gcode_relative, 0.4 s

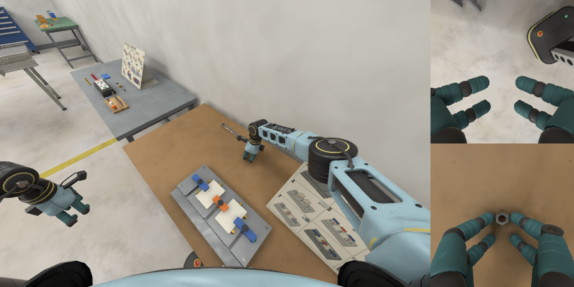R 584 -189 15, 0 0 -100, 87 -50 0, 21, tips 19 -18 131, 19 19 131, -19 19 131, -19 -18 131. L 273 451 161, 0 1 -100, -58 -82 -1, 29, tips 19 23 109, 19 -23 109, -19 -23 109, -19 23 109. Base. Head 0 50. Camera 130 2 669, 65 0 -76, 0 -100 0

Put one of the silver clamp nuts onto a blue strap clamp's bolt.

T1 G91 G1 X-0.7 Y0.0 Z-0.9 A-0.1 B0.1 C0.2 S0.0
T1 M100 (thumb) 0.0 5.9 -1.9
T1 M100 (index) 0.0 -8.3 -3.0
T1 M100 (middle) 0.0 -8.4 -2.9
T1 M100 (ring) 0.0 8.4 -2.9
T2 G91 G1 X0.0 Y0.0 Z0.0 A0.0 B0.0 C0.0 S29.5
